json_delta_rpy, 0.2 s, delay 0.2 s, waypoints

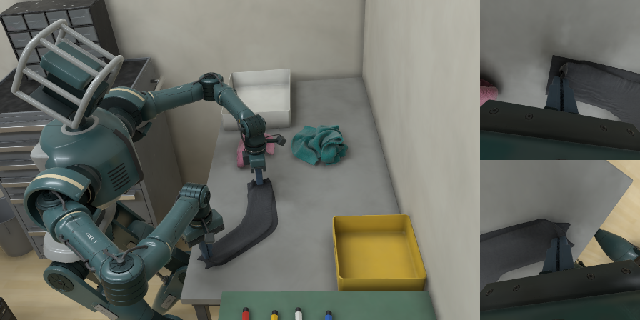R 360 -134 831, -1 -1 -100, -73 -69 2, 2. L 467 188 832, 0 0 -100, 20 -98 0, 3. Base. Camera 703 -967 1769, -20 79 -58, 98 16 -12

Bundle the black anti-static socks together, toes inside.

{"right": {"position": {"x": -6.2, "y": 1.0, "z": -6.0}, "rotation": {"roll": 0.1, "pitch": 0.1, "yaw": 0.0}, "grip": 0.00}, "left": {"position": {"x": -6.2, "y": 1.0, "z": -6.0}, "rotation": {"roll": 0.1, "pitch": 0.2, "yaw": 0.0}, "grip": 0.00}, "base": {"forward": -0.6, "left": 0.2, "turn_left": 0.0}}
